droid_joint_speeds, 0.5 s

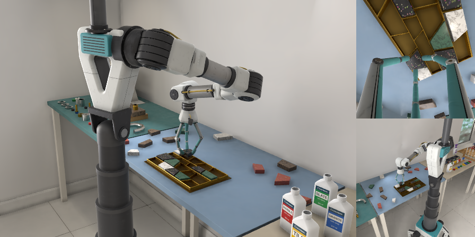R joints 66 29 -101 111 61 -78 -15, 452 -24 48, 0 0 -100, -22 97 0, 39, tips 0 -26 199, 23 14 199, -23 13 199. Torso joints 490. Base. Camera -891 -990 752, 75 58 -31, 61 -79 0

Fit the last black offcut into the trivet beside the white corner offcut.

[-0.02, -0.01, -0.01, -0.04, -0.02, 0.02, -0.01, 0.86, 0.000, 0.000, 0.000, 0.000, 0.000, 0.000, 0.001, 0.002, 0.001, 0.000, 0.000, 0.000, 0.000]
